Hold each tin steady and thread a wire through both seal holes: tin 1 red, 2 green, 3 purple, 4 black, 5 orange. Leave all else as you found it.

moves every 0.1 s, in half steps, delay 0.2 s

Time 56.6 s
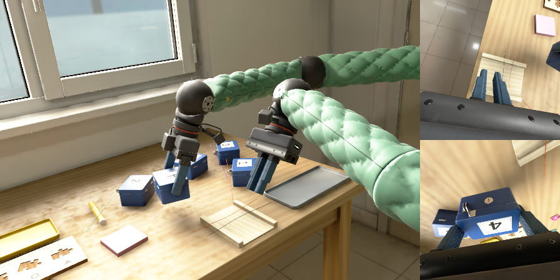C519 R466594442464592485534497406090e576549540 L514592419453580462436500577013e581562320

R520476555489556483500 L486518529
R520480557488558481500 L495510518
R521482559490558479500
R523482558492556477500 L502498502
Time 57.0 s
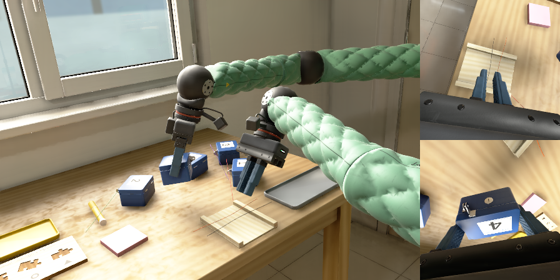C519 R470589452470595490496488401090e577545546 L509597427454580462436500577013e574562329

R523482560494556474500
R521482561496558472500
R521482559496558472500 L502496502
R523482558498556470500
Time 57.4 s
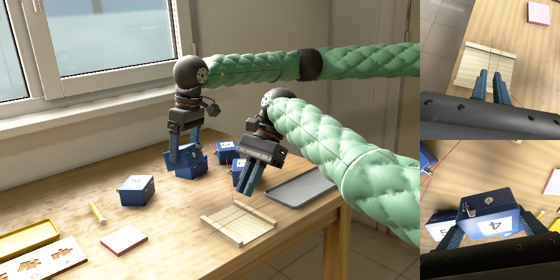C519 R474586465483598494453487412090e578544552 L509597427453580462436500577013e573563329

R523482558498552468500
R523482558499552466500
R521482559501552466500
R520484553503546468500
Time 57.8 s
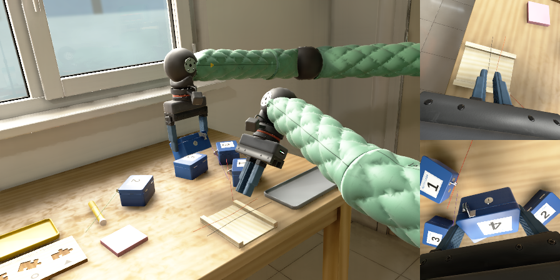C519 R478583477504600495421500439090e578543554 L509597427453580462436500577013e573563329

R520486545502540470500
R517488537502532474500e498496472
R512490527503522482500e498488472
R509490515501512490500e496492470
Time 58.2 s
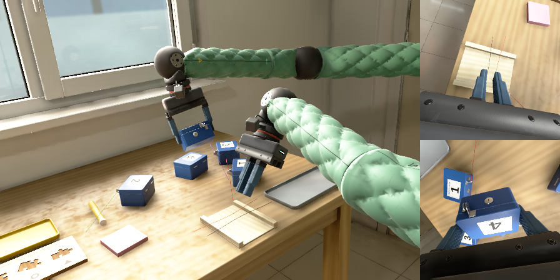C519 R482581487525596491408521468090e578543554 L509597427453580462436500577013e573563329

hold
R502496502
hold
hold
